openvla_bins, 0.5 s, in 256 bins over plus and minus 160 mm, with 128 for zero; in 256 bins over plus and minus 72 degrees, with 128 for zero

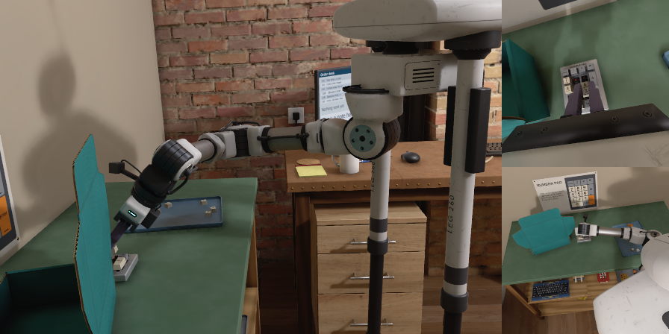R -290 154 1022, -61 75 24, 5 -27 96, 13. Base. Camera 475, -5 -96 -27

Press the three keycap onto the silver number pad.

131 137 129 128 127 128 0 128 128 128
